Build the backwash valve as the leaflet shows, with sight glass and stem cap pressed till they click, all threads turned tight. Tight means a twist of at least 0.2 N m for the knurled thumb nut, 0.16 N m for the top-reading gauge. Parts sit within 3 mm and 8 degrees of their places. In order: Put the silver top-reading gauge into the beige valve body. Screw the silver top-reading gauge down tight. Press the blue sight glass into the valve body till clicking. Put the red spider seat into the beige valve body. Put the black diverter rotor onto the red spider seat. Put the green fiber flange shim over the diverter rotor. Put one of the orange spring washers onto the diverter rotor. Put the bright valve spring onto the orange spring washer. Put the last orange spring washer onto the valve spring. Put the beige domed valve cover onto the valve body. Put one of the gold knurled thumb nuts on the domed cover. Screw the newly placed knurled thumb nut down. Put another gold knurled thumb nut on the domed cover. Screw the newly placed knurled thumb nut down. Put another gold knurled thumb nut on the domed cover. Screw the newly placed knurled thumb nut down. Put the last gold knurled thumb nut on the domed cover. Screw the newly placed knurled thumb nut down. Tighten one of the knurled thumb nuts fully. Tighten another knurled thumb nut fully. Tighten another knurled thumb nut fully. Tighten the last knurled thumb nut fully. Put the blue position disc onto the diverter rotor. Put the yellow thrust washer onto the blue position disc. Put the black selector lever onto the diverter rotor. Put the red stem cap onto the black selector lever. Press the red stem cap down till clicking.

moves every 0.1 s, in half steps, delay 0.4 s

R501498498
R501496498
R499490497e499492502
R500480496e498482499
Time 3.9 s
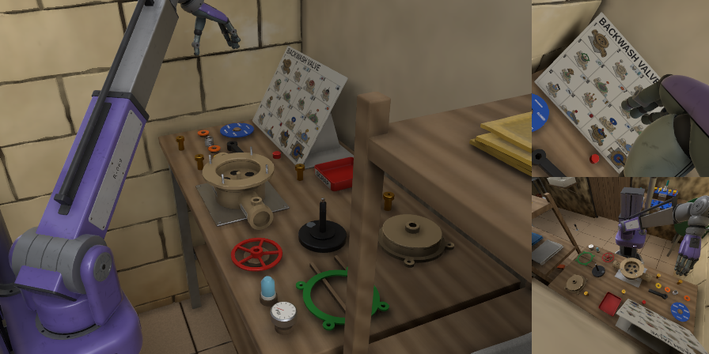C529 R460586597500600500583500556093t515490622i521603619m504605623r487605619l472601598e433550559

R500470496e500474500
R501464498e499466502
R501454498e502456501
R501446498e501450503
R500446496e499448502
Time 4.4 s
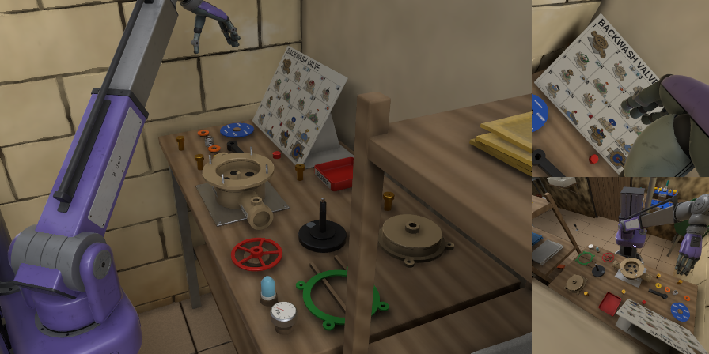C529 R460583597500600500583500556093t515490622i521603619m504605623r487605619l472601598e433547559

R499446497e499450502
R499450497e499452502
R501450498e499452502
R502452496e500454500
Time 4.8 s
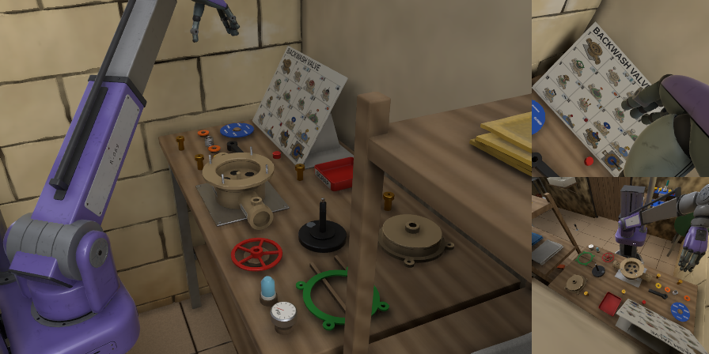C529 R460574597500600500583500556093t515490622i521603619m504605623r487605619l472601598e433537559

R502450496e499454502
R499454497e497456501
R499458497e499460502
R499456497e500458500
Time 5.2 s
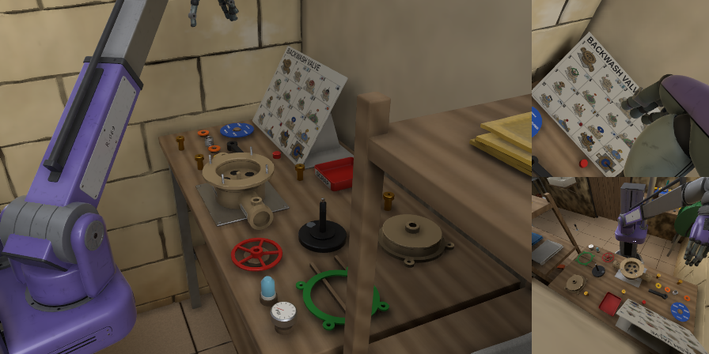C529 R460564597500600500583500556093t515490622i521603619m504605623r487605619l472601598e433527559

R502454496e500456500
R501452498e502454501
R501454498e499456502
R499460497e499462502
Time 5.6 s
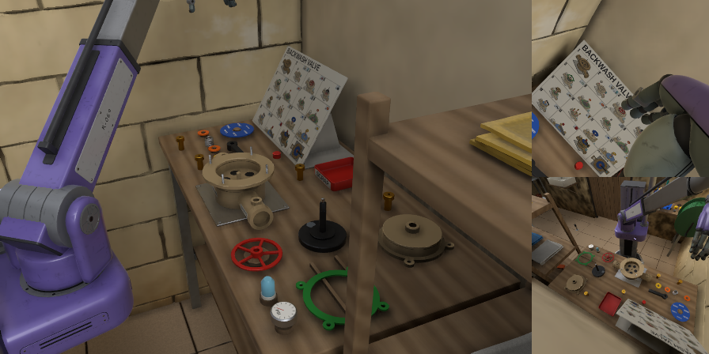C529 R460555597500600500583500556093t515490622i521603619m504605623r487605619l472601598e433518559

R500458496e498460499
R500454496e500456500
R502452496e499454502
R501450498e499452502
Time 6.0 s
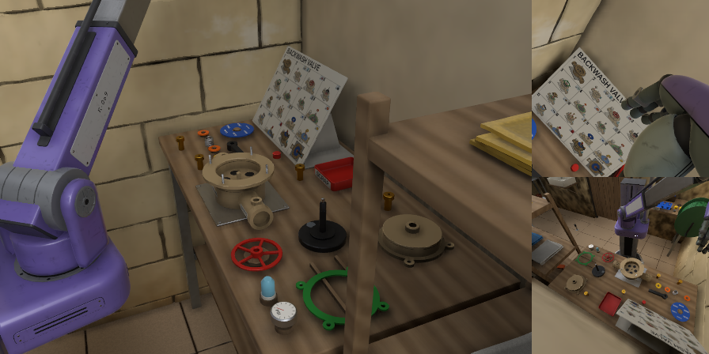C529 R460546598500600500583500556093t515490622i521603619m504605623r487605619l472601598e433509559

R501452498e499454502
R499456497e499458502
R500458496e498460499
R500460496e499464502
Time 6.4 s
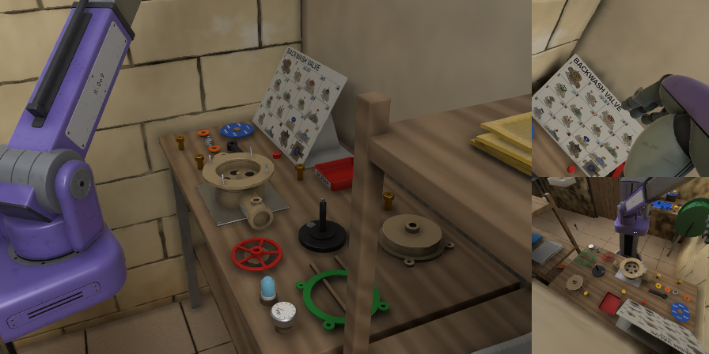C529 R460537597500600500583500556093t515490622i521603619m504605623r487605619l472601598e433500559

R502460496e500462500
R501460498e499462502
R499466497e499468502
R499464497e497466501
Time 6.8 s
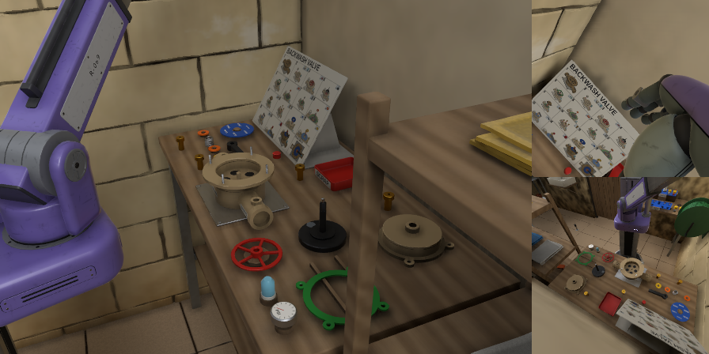C529 R460528597500600500583500556093t515490622i521603619m504605623r487605619l472601598e433492559

R500464496e500466500
R502468496e499470502
R502478496e500478500
R501486498
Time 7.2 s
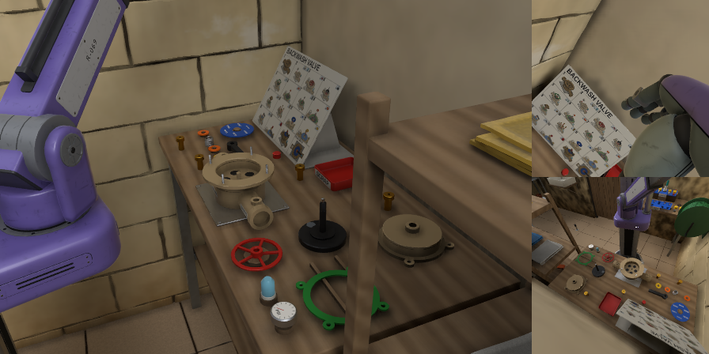C529 R460521597500600500583500556093t515490622i521603619m504605623r487605619l472601598e433484559

R499494497
hold
R500496496
hold
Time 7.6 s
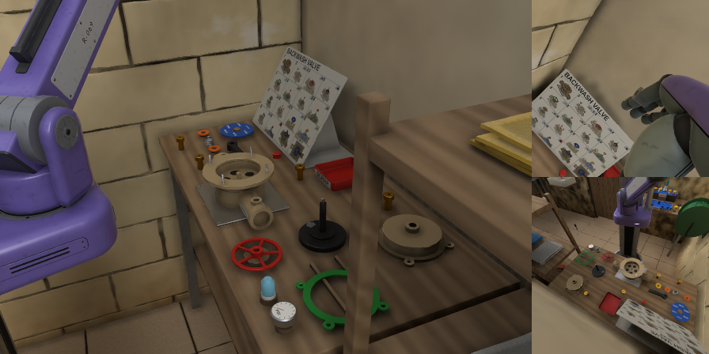C529 R460516597500600500583500556093t515490622i521603619m504605623r487605619l472601598e433480559

hold
hold
Rr500499500
Ri501500500m501500500r500482503l500494503
Ri502500500m502500500r501452496l501474507
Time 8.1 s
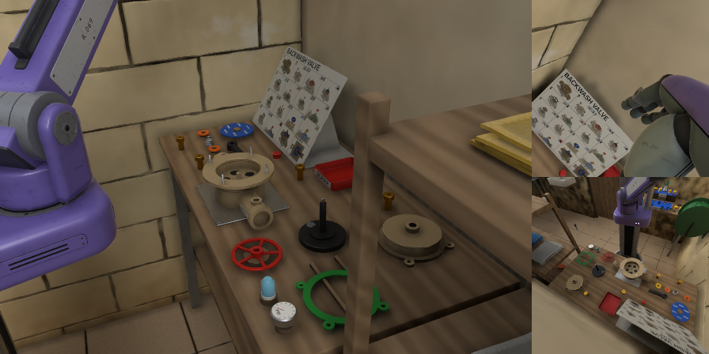C529 R460515597500600500583500556093t515490622i521603619m504605623r487605619l472601598e433480559

Rr502437475l507445495
Rr503447462l509441475
Ri501500500r503471463l508458467
Rr501491482l504484477
Rr501497494l503496489
R503500495t500502500i500499501m500498500r500499495l502499495
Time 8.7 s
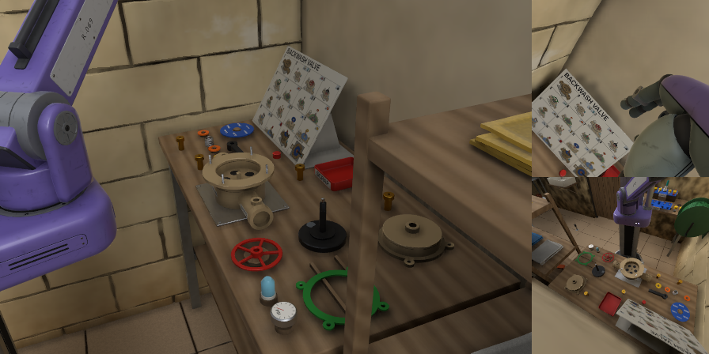C529 R460515597500600500583500556093t515490622i523603619m506605623r489549609l476562603e433480559

R511506485t500505500i500496501m500495500
R522516471t500509500i500493502m500492500
R541534449t500510500i500491503m500490500
R557550429t500511500m500489500
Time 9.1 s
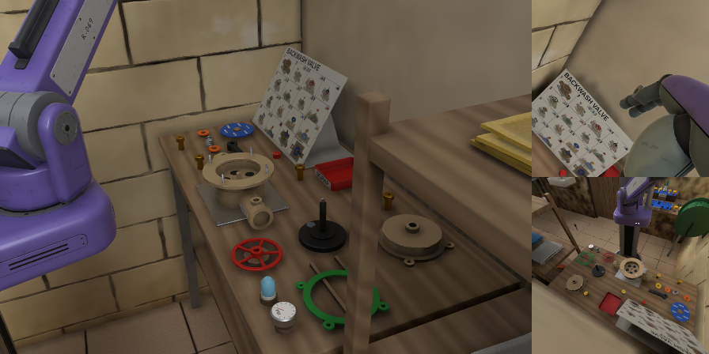C529 R460515597500600500583500556093t515490622i524603619m506605623r491532582l481533573e433480559

R571562414t500505500i500494502m500495500
R576566407t500504500i500497501m501495500
R575566404t500503500i500495501m501496500
R575568404500498500500m500496500
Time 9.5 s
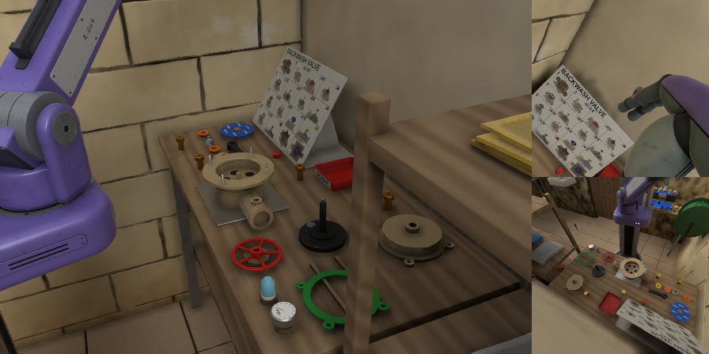C529 R465521591500600500583500556081t515500622i524595622m506596623r491531579l482533570e439486550

R572566405t500502500
R571566403t500505500i500497500m500496500r500500498
R570568400t500499500i500501500m500499500r500500499
R570566400t500503500i499500500m500498500
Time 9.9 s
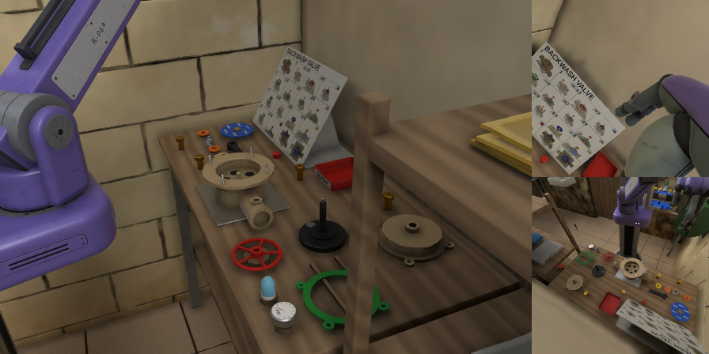C529 R481535572500600500583500556069t515506622i524590623m507589623r491531579l482533570e451500532

R566566398t500499500i500501500m500502500
R565568398
R563568397
R561568396
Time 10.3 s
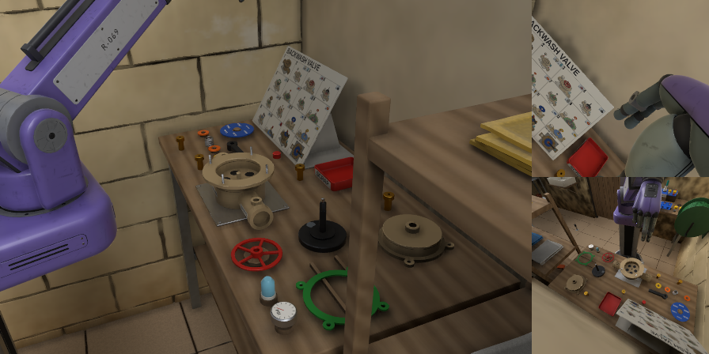C529 R495549553499600500582500557064t515508622i524588623m506586623r491532578l482533570e462513514

R558566392
R556566393
R555566391498498499500
R553566390
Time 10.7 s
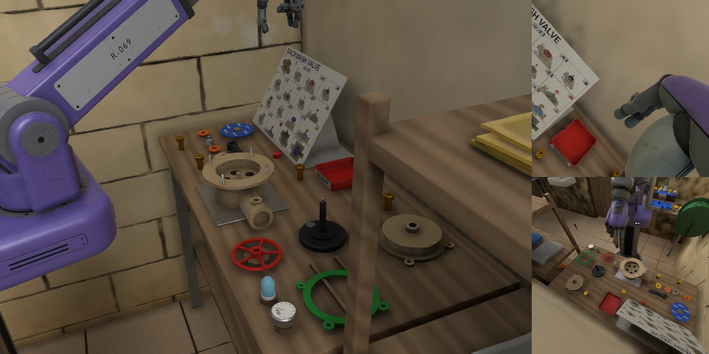C529 R508563532499600501582500557065t515508622i524588623m506587623r491532578l482533570e472525496

R551566389
R546568389
R545566388
R543566388
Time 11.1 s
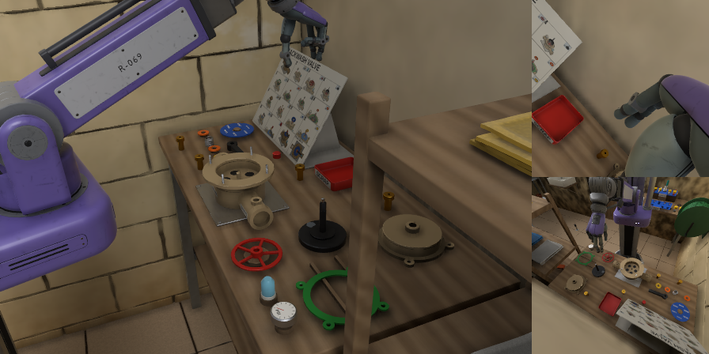C529 R520577511499600500582500558065t515508622i524588623m506588623r491532578l482533570e480537478

R541566387
R541566387
R540564384
R537564385
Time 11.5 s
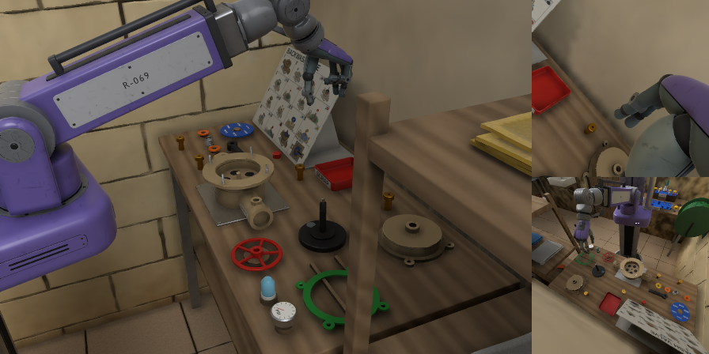C529 R529591488499600500582500558065t515508622i524588623m506588623r491532578l482533570e487549460

R536564384
R537564387
R534560392500498500500
R530556401
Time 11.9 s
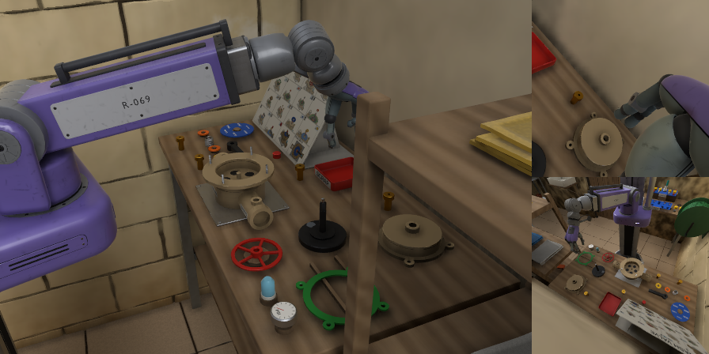C529 R538605465500600500582500558065t515508622i524588623m506588623r491532578l482533570e494560441

R522542424498500499500
R514526451
R506512477
hold
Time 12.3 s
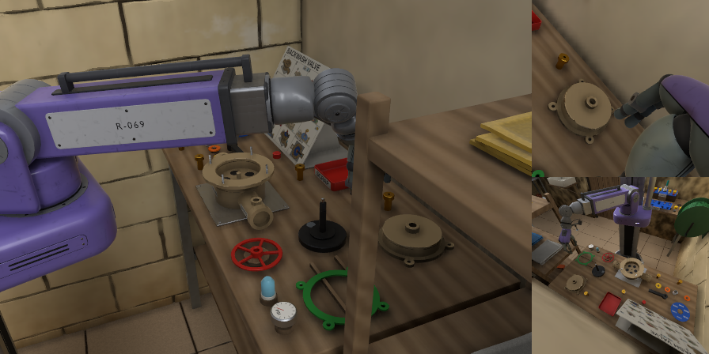C529 R545618442499600501581500559065t515508622i524588623m506588623r491532578l482533570e501570423

hold
hold
hold
hold
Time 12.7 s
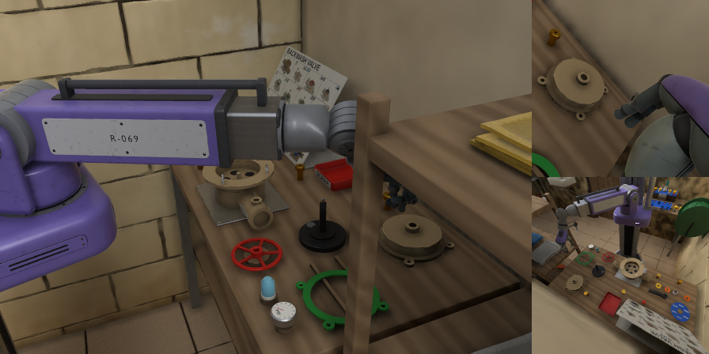C529 R548623433500600500581500558065t515508622i524588623m506588623r491532578l482533570e503573418

R497496501
hold
hold
hold
B498502500
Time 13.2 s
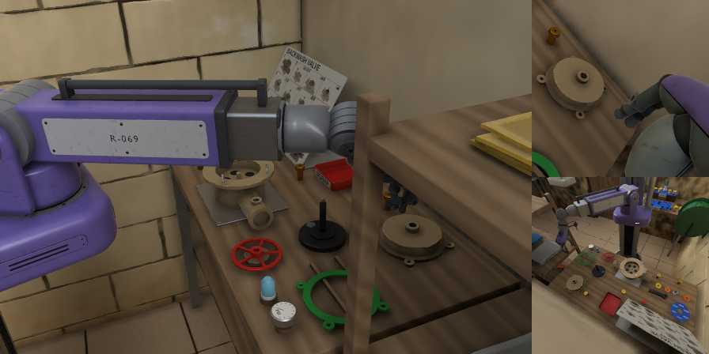C529 R548623433500600500581500558065t515508622i524588623m506588623r491532578l482533570e503573418

B493508500
B486517500
B479526500
B472534500
B467541499
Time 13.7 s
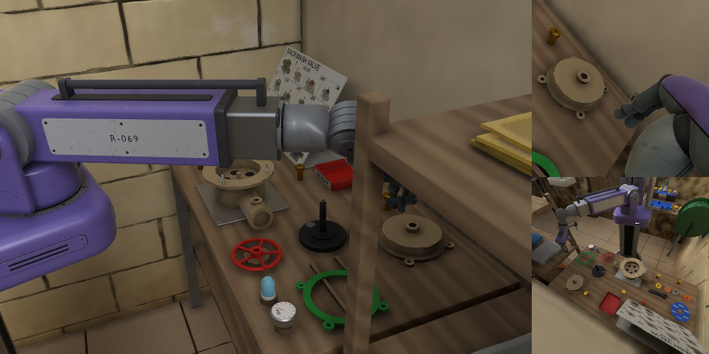C529 R547623434500600500581500558065t515508622i524588623m506588623r491532578l482533570e501573418

B463546499
B459550499
B458551500
B458551500
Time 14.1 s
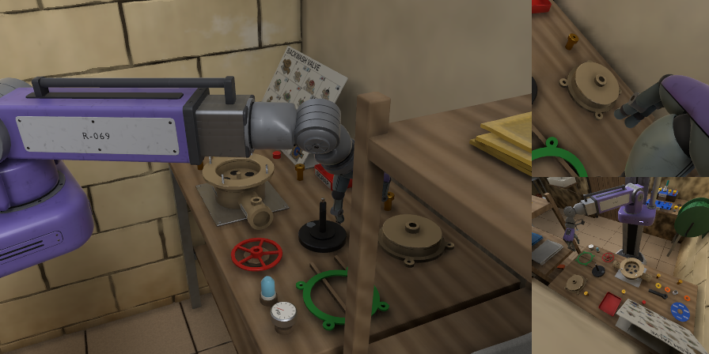C529 R530623439500600500581500558065t515508622i524588623m506588623r491532578l482533570e485573423

B460549500
B463546499
B468540499
B473533500
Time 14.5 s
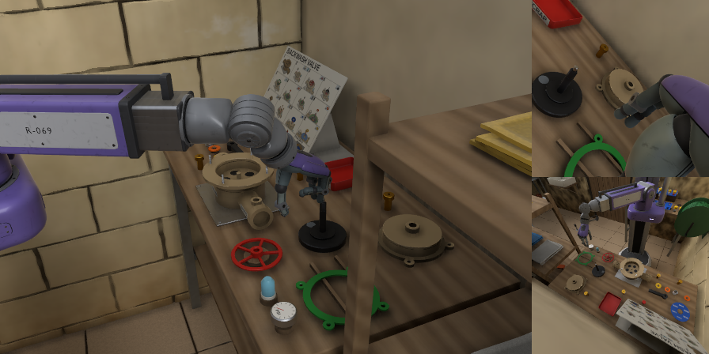C529 R505623446500600500581500558065t515508622i524588623m506588623r491532578l482533570e459573431

B479525500
B487516500
B494508500
hold
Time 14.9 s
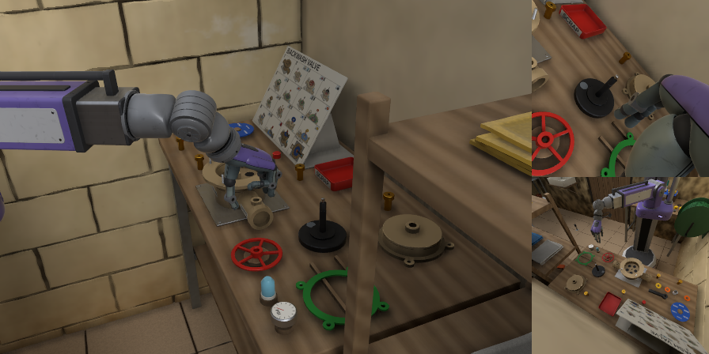C529 R483623452500600500581500558065t515508622i524588623m506588623r491532578l482533570e439573437

hold
hold
hold
R505506489
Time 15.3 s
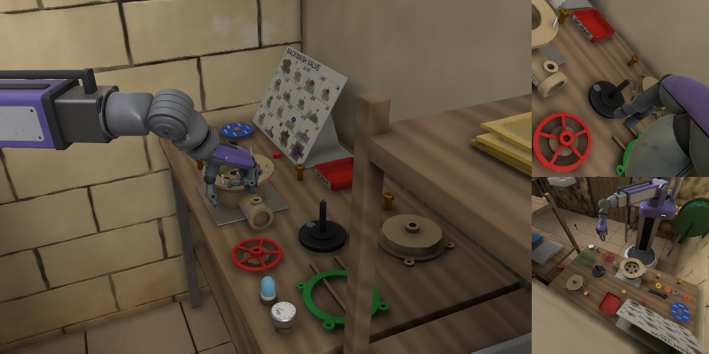C529 R478623454500600500581500558065t515508622i524588623m506588623r491532578l482533570e433573439

R513516475
R525530454
R533542436
R543552421
